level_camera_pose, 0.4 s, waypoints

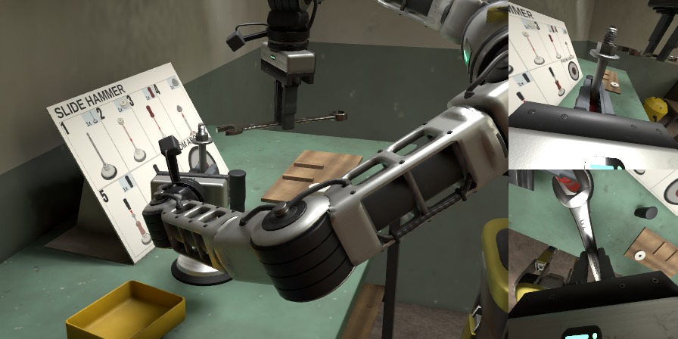R 48 305 1083, -3 100 3, -36 -4 93, 19. L -82 378 1034, 17 2 99, 99 0 -17, 12. Base. Camera 546, 0 34 94, 100 1 0
R512576521497600503464496593019 L480594508517502599599500483012 B500500500

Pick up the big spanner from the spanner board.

R509576519495600505464494593009 L479599508516504599599500484000
